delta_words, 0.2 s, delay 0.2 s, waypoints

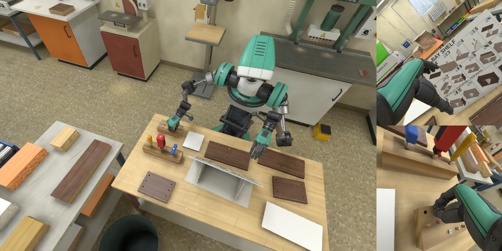R -69 1147 818, 0 100 0, -82 0 -57, 0, tips 15 41 124, 23 53 125, 6 56 126, -10 40 62, -22 39 57. L 402 948 548, -19 94 -29, 50 34 79, 96, tips 15 12 123, 21 -106 124, 4 -106 125, -13 -107 122, -28 -104 102. Base. Camera 1209, 2 80 60, 100 -3 0

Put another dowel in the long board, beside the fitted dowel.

R up 4 ccw 1t500505499i500500500m500498500r500500501l500500500 L right 0 tipaway 0 B500500499
